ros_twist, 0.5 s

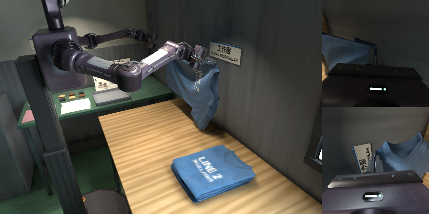R 773 -253 516, 92 2 -40, -40 0 -92, 3. L 763 371 517, 92 2 -40, 40 1 92, 4. Base. Camera 98 -1240 842, 31 84 -44, 92 -38 -6

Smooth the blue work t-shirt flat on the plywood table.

right_twist: {linear: {x: -0.108, y: -0.002, z: -0.099}, angular: {x: 0.00, y: 0.08, z: 0.00}}
right_gripper: {position: 0.001}
left_twist: {linear: {x: -0.104, y: -0.001, z: -0.100}, angular: {x: 0.00, y: 0.07, z: 0.00}}
left_gripper: {position: 0.000}
cmd_vel: {linear: {x: 0.000, y: 0.000}, angular: {z: 0.000}}
